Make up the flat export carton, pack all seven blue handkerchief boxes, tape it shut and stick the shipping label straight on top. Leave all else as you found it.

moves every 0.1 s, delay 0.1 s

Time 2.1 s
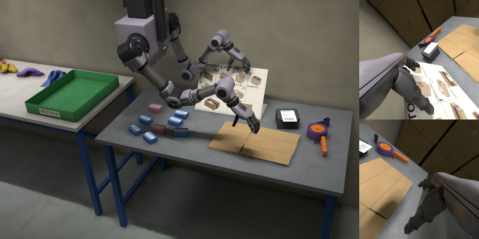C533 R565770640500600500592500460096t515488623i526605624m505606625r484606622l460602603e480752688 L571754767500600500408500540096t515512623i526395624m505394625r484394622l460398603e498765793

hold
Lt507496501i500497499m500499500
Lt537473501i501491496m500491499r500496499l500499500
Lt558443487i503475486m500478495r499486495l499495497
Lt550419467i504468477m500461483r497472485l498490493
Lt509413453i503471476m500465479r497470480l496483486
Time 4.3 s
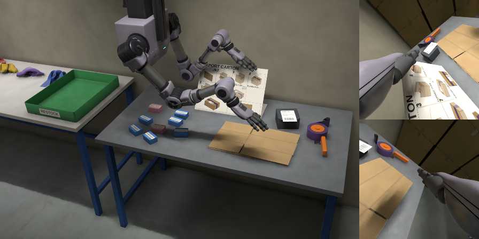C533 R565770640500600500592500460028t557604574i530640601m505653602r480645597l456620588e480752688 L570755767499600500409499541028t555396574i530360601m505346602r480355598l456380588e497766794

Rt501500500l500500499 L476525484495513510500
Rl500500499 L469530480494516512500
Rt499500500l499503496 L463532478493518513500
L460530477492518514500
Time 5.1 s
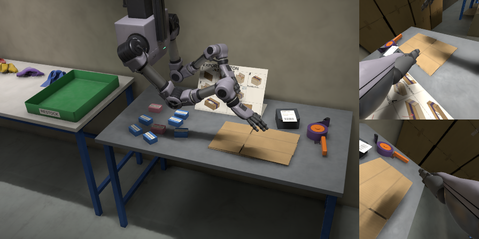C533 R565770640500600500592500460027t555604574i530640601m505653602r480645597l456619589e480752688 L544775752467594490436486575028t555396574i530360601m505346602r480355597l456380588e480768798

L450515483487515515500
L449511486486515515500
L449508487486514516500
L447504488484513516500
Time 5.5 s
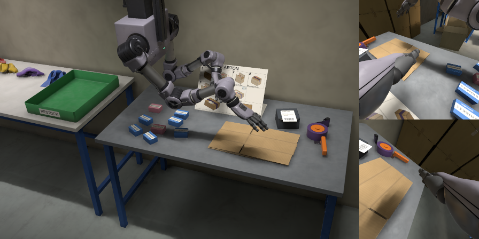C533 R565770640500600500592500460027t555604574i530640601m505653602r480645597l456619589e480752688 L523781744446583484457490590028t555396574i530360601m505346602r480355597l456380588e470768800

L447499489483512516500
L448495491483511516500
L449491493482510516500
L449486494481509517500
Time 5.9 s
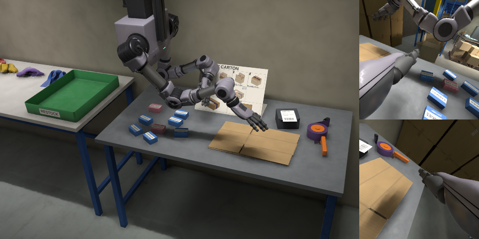C533 R565770640500600500592500460027t555604574i530640601m505653602r480645597l456619589e480752688 L501780739427565478475504597028t555396574i530360601m505346602r480355597l456380588e458767803

L449482497479509518500
L452479499479507518500
L457476500479505517500
L466478501483503514500
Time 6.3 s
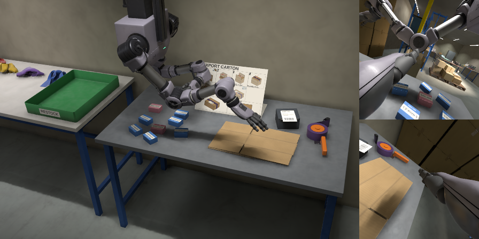C533 R565770640500600500592500460027t555604574i530640601m505653602r480645597l456620589e480752688 L478771737411536473483530594028t555396574i530360601m505346602r480355597l456379588e443762807

L476483502487502511500
L487490501493502507500
L495496500497501504500
hold
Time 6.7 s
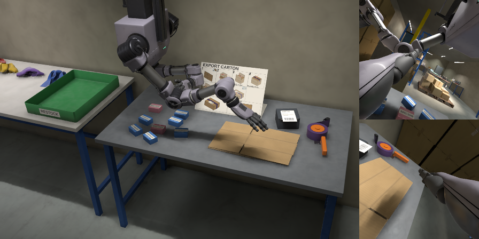C533 R565770640500600500592500460027t555604574i530640601m505653602r480645597l456620589e480752688 L469764737406519471481542589028t555396574i530360601m505346602r480355597l456379587e438760807

Ll500500499
hold
B500497502
Ll500500499 B500489508
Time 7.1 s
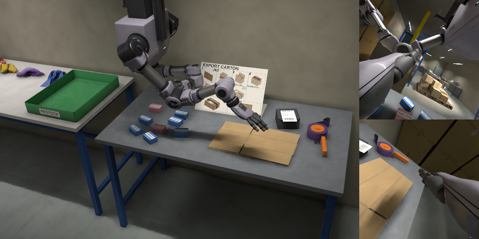C533 R565770640500600500592500460027t555604574i530640601m505653602r480645597l456620588e480752688 L469764737406519471481542589028t555396574i530359601m505346602r480355597l456381589e438760807

L500500500l499497496 B501477516
B501465525
B502455532
B502447538
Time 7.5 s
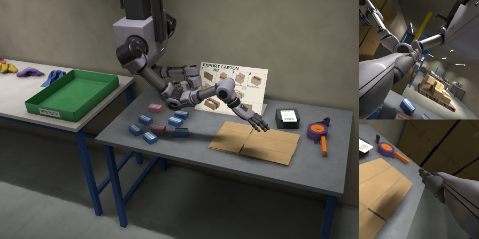C533 R567770637500600500594500465027t555604574i530640601m505653602r480645597l456620588e479752679 L466764729408519466476542587028t555396574i530359601m505346602r480355597l456381589e430760795

B503439544
B504434548
B504432549
B504431550
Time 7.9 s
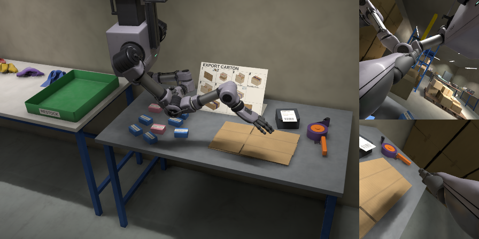C533 R570770631500600500597500476027t555604574i530640601m505653602r480645597l456620588e479752664 L459764711412519456467542584028t555396574i530359600m505346602r480355597l456381589e418760775

B504432549
B504433549
B503439544
B502445540
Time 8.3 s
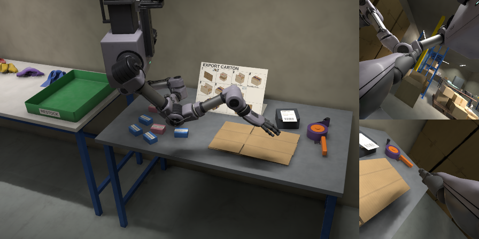C533 R576770623500600500599500489027t555604574i530640601m505653602r480645597l456620588e481752644 L455764687419518444455542579029t555396574i530359600m505346602r480355597l456380589e405760745

B502455533
Rl500502497 B502464526
B501476517
B500487510
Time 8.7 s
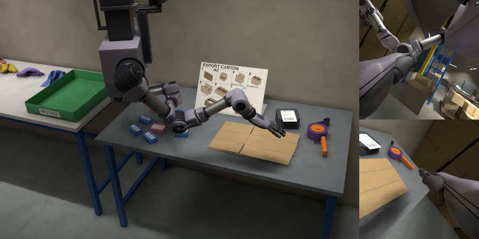C533 R581770618500600500600500499028t555604574i530640601m505653602r480645597l456620588e484752630 L454764670425518436448542574029t555396574i530359600m505346602r480355597l456380589e399760723

hold
hold
hold
hold
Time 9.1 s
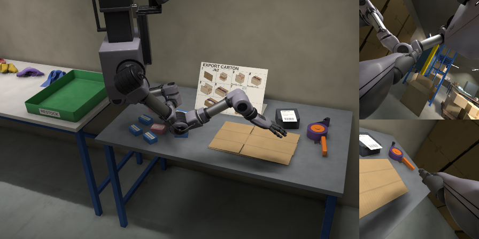C533 R582770618500600500600500501028t555604574i530640601m505653602r480645597l456620588e484752627 L454764668426519435447542573029t555396574i530359600m505346602r480355597l456380588e398760719

hold
hold
L501501500
R499503501500498500500 L506505500501499499500
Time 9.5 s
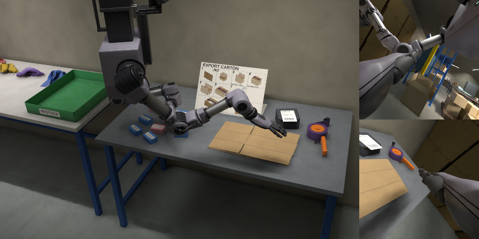C533 R582770618500600500600500501028t555604574i530641601m505653602r480645597l456620588e484752627 L454764668426519435447542573029t555396574i530359600m505346602r480355597l456380588e398760719

R498506502500496500500 L514510500502497498500
R496511503500493501500 L525519500504495496500
R494515504500491501500 L535527501506494494500
R493518505501489501500 L542530502507493492500
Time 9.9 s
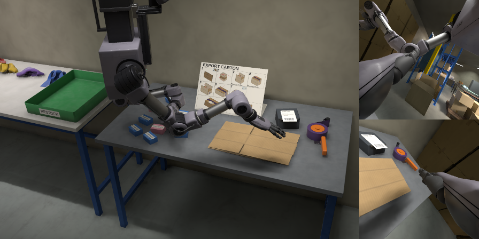C533 R580773619499600500600501508028t555604574i530641600m505653602r480645597l456620588e483753627 L462770668430524433445541572029t555396574i530359600m505346602r480355597l456380588e402762720

R493518506501489501500 L544531503507492492500
R492519506501488500500 L546531504508492491500
R492518507501488500500 L546530505509492491500
R491519507501488500500 L547529507509492491500
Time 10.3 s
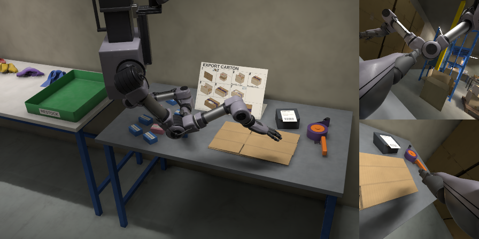C533 R577781622499600501597501525028t555604574i530641600m505653602r480645597l456620588e480755625 L480783669441538429442540571029t555396574i530359600m505346602r480355597l456380588e414766721

R492518507502489500500 L547527508509492491500
R491517507502489499500 L548526510510493490500
R490517506502489499500 L549525511510493489500
R491516506501489499500 L548523512510494489500
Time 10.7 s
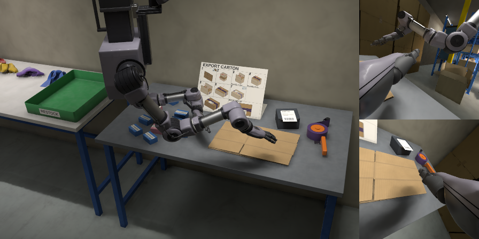C533 R573788625499600502592500540028t555604574i530641600m505653602r480645597l456620588e476758623 L500795673454554430439539570029t555396574i530359600m505346602r480355597l456380588e428769723

R490517507502489499500 L549522514511494489500
R490516507502489498500 L550519516512494489500
R490515507502490498500 L549517518512494489500
R489516507502490498500 L549516519512495489500
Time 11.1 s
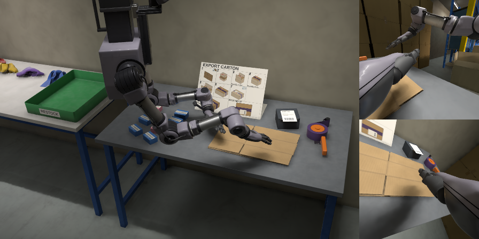C533 R569795627501600504584497554028t555604574i530641600m505653602r480645597l456620588e472760621 L521804680468570436439537570029t555396574i530359600m505346602r480355597l456380588e443769724

R489515507502490497500 L549514520512495489500
R489515506503490497500 L550511522512496489500
R489514506503490497500 L549509524513496489500
R489514507503490497500 L548507525514496488500
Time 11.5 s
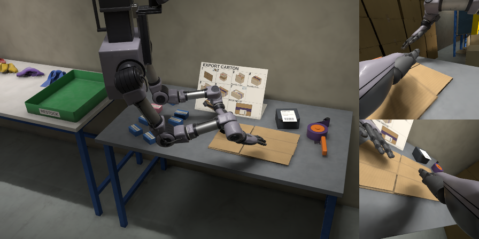C533 R565802630504600508574491567028t555604574i530641600m505653602r480645597l456621588e467763618 L544811691485585449440533573029t555396574i530359600m505346602r480355597l456379587e461765726

R488514508503490496500 L548505526514496488500l500500499
R488513507503491496500 L547502528514497489500
R487513506503491496500 L547499529515498489500
R488514506503491496500l500500499 L545498529515498489500i500498497l499497496
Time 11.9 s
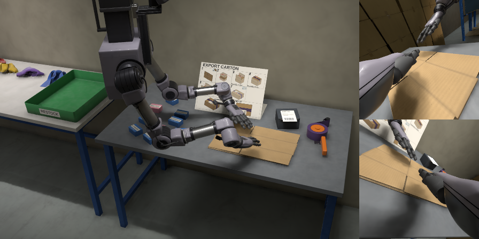C533 R560807633508599512565486575028t555604574i530641600m505653602r480645597l456621587e464764617 L562813702498593464441528576029t555396574i530359600m505346602r480355597l456381589e471761727

R489516506503492496500 L540501527513498490500
R491523505502494497500i500502497l500500499 L530511522510499492500
R494529504502496498500l499503496 L521519516508499494500
R496529502 L511523508
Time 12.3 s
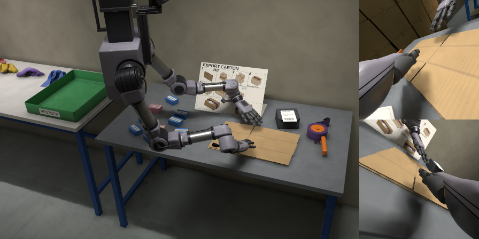C533 R556814636511598517556480580028t555604574i530641600m505653602r480645597l457619590e460765615 L577815713510597480443522579028t555396574i530359600m505346602r480355597l456380588e483754729

R498521500 L503520502
R500512500 L500513500
hold
hold
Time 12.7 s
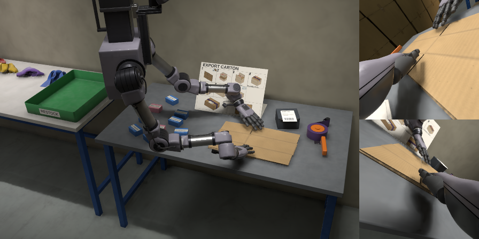C533 R556822636511598518555479581027t555604574i530640601m505653602r480645597l456620588e461765614 L579822714512598482443521579028t555396574i530359600m505346602r480355597l456380588e489750729

hold
R499503500 L500503499
R499507500 L500507500
R500512500 L499511500
R500514499 L498514500
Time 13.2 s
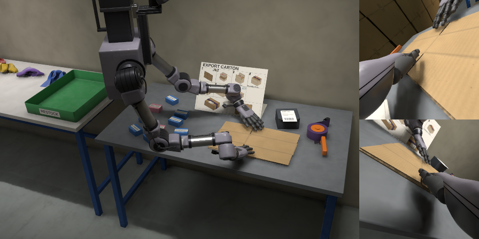C533 R555823636511598518555479581027t555604574i530640601m505653602r480645597l456620588e461765614 L579823714512598482443521579028t555396574i530359600m505346602r480355597l456380588e490749729

R497514496 L493514498
R493513492i500502497m500501500 L486513496
R488510488m500500501 L476511494i500499498
R484508483i500497503r500499502 L468510491r500501500
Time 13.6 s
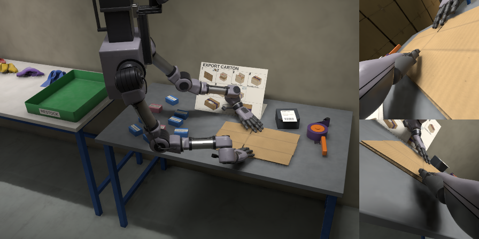C533 R556827635513597519555477580031t555604574i530644596m505656598r480646596l456620588e461765612 L578827714514597481443523579031t555396574i530356597m505344599r480354597l456380588e489750729

R481507481i500499500m500497504 L462508490i500503503r500501501
R482507482i500497503m500496505r500497504 L462507491i500501500m500504505r500502502
R483506484i500496503m500495506r500498502 L463507491503502502500i500502500
R483506484i500496503 L464507491i500502500m500505506r500503503
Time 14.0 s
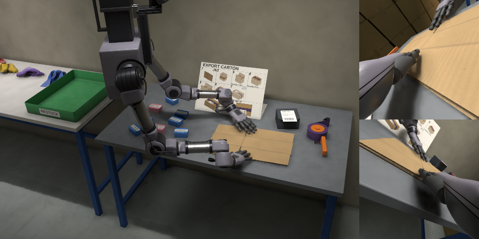C533 R551828629514597520555476580032t555604574i531645595m505657597r480647595l456620588e456767607 L567828710514597481442524578032t555396574i530355595m505343598r480354595l456380588e473760727

R483506484i500496503m500494507r500498502 L463507490
R485506484i500499499m500493508r500496504 L463506491i500501500m500506507
R488507486i500497501m500492509r500496505 L463506492i500503502m500508508
R491507488i500500497m500492509 L464506492m500508509r500503504
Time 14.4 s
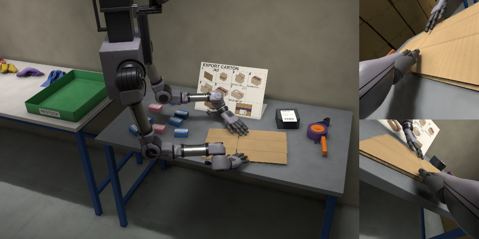C533 R547828624514597520555475580031t555604574i530644596m505656599r480646596l456620588e451767602 L555828707515597481443524578032t555396574i531355593m505343597r480354595l456380588e459765725

R494506490i500500497m500491510 L464507493i500503503m500509509
R496506491i500498499 L463507493i500502504m500510511r500503504
R499506493i500499501m500490511 L463506493i500502504m500508509r501504505
R502506496i500499503m500489512 L464506493i500503504
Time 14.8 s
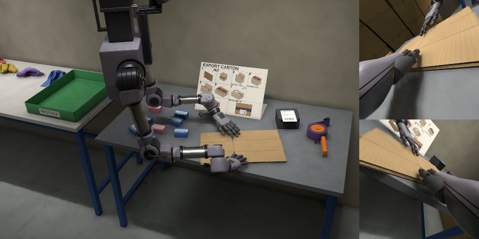C533 R546828620514597520554475580031t555604574i530644593m505656598r480646596l456620588e450767599 L543828704515597481443524578031t555396574i530356594m505344598r480354596l456380588e446768723

R506506500 L463507493i500503504m500509510r501504505
R508506502m500488513r501496505 L464507491i500503504r501505505
R510506506i500499502m500488513r501496504 L465507490i499503505m500510511r501505506
R508506509i500499502m500488512 L466507489
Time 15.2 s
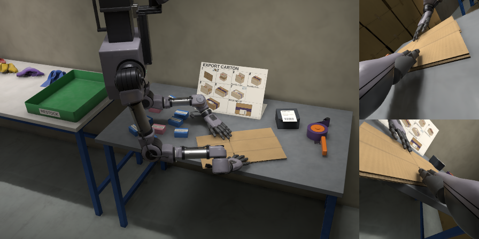C533 R549828620515597521553474581030t555604574i530644595m505655600r480645597l456620588e454767599 L530828699515597481443525578031t555396574i530356596m505344599r480355597l456379588e431769719

R506507511i500499503m500488512 L466507488i499504505m500510511
R504507512m500488512r501496504 L469507488m500511512l500500499
R502507509 L475507490m500512512r501505505
R500507507 L482507494m500512513l500500499
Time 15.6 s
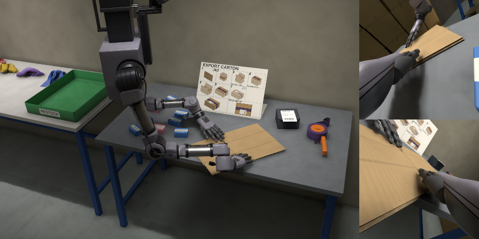C533 R553827624515597521554474580030t555604574i530644597m505654601r480644598l456621588e458766603 L520827694516597480442525578030t555396574i530357597m505345600r480355597l456380589e422768714

Rm500488511r500496503 L487508497r500504504l499497496
R498508505i500499501l500500499 Li500502503
Rr500496503 Lm500511511
Ri500501499m500489511r500498503l500500499 Li500502502m500510511
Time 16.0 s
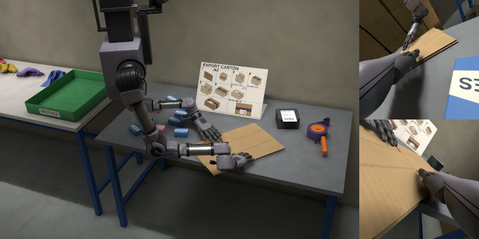C533 R554827625516596521554473580028t555604574i530643598m505652603r480642600l456620588e458766603 L518827693516597480442526577030t555396574i530357598m505346601r480356598l456381589e421767713

R496508502i500500499m500488511l499503496 L492506500i499505505
R496501502m500489511 L492500500i499504504
R496492501r500498502 L493491500i500501501m500511511r500503503
R495480501m500492508r500500501 L497477501504503503500i500501501r500502502
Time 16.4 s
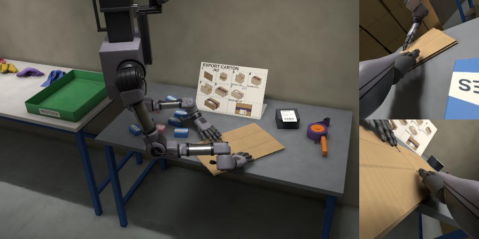C533 R554826626516596521554474580028t555604574i530643597m505651604r480641601l456619589e458766603 L517827693515597480442525578028t555396574i530359600m505347603r480357599l456380588e420767712

R494471500496498503500m500493506r500504496 L505466502503503502500i500498497m500509508r500499499
R492471498498496502500m500503498 L519466502502505501500i500497497m500501500r500497497
R489478496499495501500m500508492r500503497 L532472504501508501500m500492491
R484488495499493501500m500509491 L543484507500510501500m500490490r500498498
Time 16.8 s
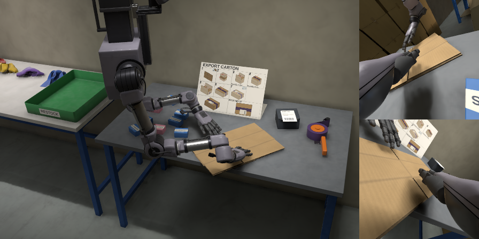C533 R551817625512598518553478582024t555604574i530643597m505643612r480643599l456620588e456767604 L519815693512598482445521581024t555396574i530358598m505357613r480357600l456380588e423768710

R481493496500492501500m500506493 L549493511500510500500m500492492
R479496496500491501500r500500499 L551498515501510500500i500500499
R478497495500491501500r500499500 L552499518501509500500
R480498496500491500500r500500499 L549501520500507500500i500500499
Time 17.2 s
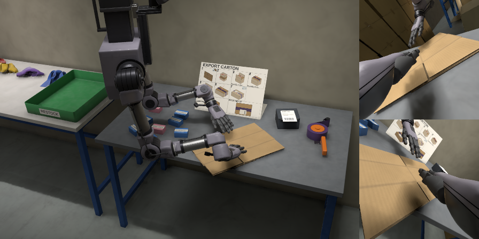C533 R543813623509598518544479587029t555604574i530643597m505653602r480645598l456620588e451767600 L538811698509598482457521588029t555396574i530357597m505347602r480355598l456380588e446768719

R482502497501492500500 L543505520499505500500
R485513497501494500500 L532515517499504500500
R490522498500496501500 L521523511500502499500
R495524499500498501500 L509525505
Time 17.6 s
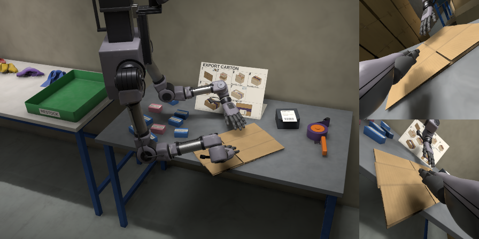C533 R536815622508598520534479592029t555604574i530643597m505653602r480645597l456620588e447768597 L556815706507598480466521591029t555396574i530357596m505347602r480355598l456380588e470761728

R498520500 L502521502
R500512500 L500512500
hold
hold
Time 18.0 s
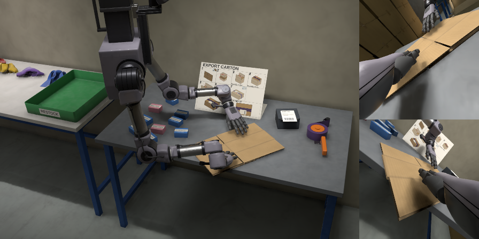C533 R535822622507598520533479592029t555604574i530643597m505653602r480645597l456620588e448768597 L558822707507598480466521592029t555396574i530357596m505347602r480355598l456380588e472760728

hold
R500503500 L500503500
R500507500 L500507500
R500511500 L500512500
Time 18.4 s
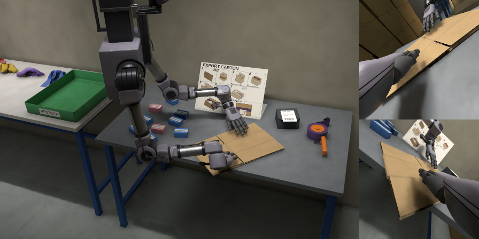C533 R535823622507598520533479592029t555604574i530643597m505653602r480645597l456620588e448768597 L558823707508598480466521592030t555396574i530357596m505347602r480355598l456380588e472760728

R501514500 L498515500
R502514498 L494514502
R504511496 L488511504
R506509494i500499501m500499502r500499502 L479509505i500501502m500503504r500501501
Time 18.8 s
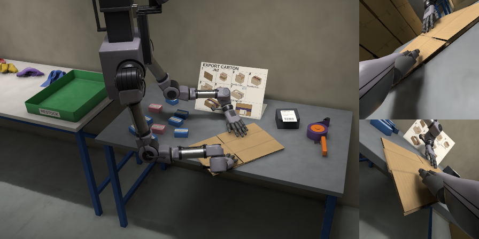C533 R536827621507598521532478592031t555604574i530644596m505656598r480646596l456620588e449767597 L557827707509597479465522591032t555396574i530356595m505344598r480354596l456380588e473760728

R507507493i500499502m500498503r500499502 L471508506i500501502
R508505493i500499502r500498503 L467507506
R510504494m500495506r500497504 L467506506i500503504r500504504
R510504496i500497504m500495507r501495506 L467505504i499505506m500506508r501505505
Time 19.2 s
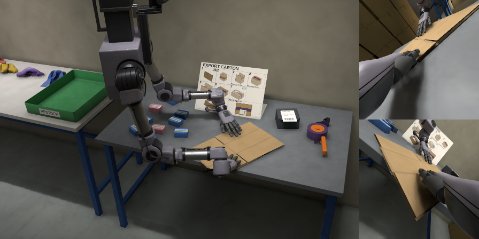C533 R540828619508597522531476592033t555604574i531646594m505658596r480648594l456621587e453766595 L548828709509597478465523591033t555396574i531354593m505342596r480353594l456379587e463764730

R509504498m500494507l500500499 L466505502m500507508l499497497
R510504500i499496505m500493508r501494506 L465506500i499505506m500507508r500503504
R510504502r501495506l500500499 L465506498m500507508
R509505503i499496504m500492509r501495506l500500499 L466506497i499505506m500509510r500503504l500501500
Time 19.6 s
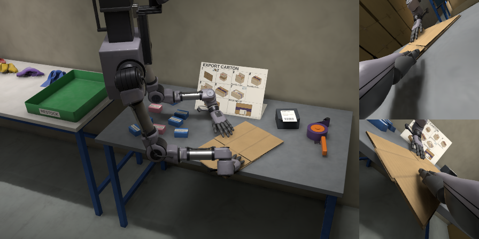C533 R545828619509597523531475592031t555604574i530644596m505656599r480646596l456619589e460765596 L535828708510597478465524590032t555396574i531355595m505343598r480354595l455377584e447767732

R509505505l499503496 L465506495m500510510r501505506
R508506508m500493509l499504495 L466506493m500510511
R508506510m500492509 L467507491m500510510
R507506512 L468507490
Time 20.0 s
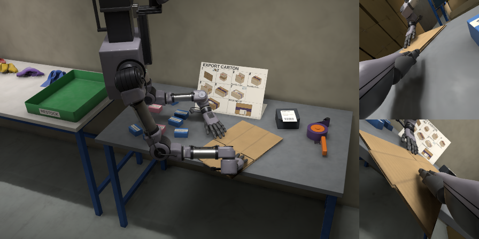C533 R549828622509597524531475592030t555604574i530643597m505655600r480645598l456620588e464764598 L524827705510597477464525590030t555396574i530356597m505345600r480355597l456378585e435768730

R505507512m500494507 L470507490i499504504m500510510
R502507510i500498503m500492508 L475507491i500503503
R500507508 L482506494i500498498m500510511r501504505
Rm500491509r500497503 L487506497i500497496
